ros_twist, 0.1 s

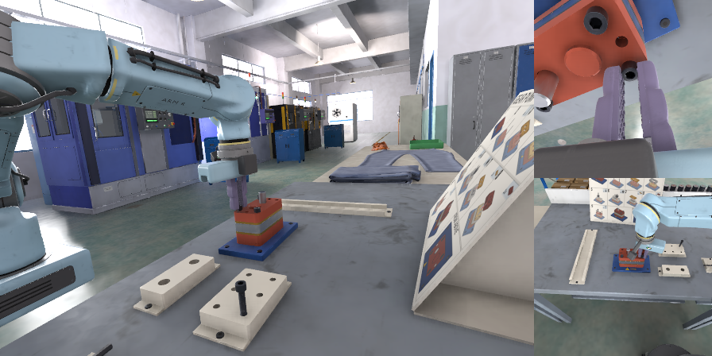R 284 -480 96, 0 0 -100, -96 28 0, 11. Camera -171 -785 237, 87 46 -18, 45 -89 -8

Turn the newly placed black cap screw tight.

twist: {linear: {x: -0.010, y: 0.000, z: 0.000}, angular: {x: 0.00, y: 0.00, z: -1.86}}
gripper: {position: 0.000}
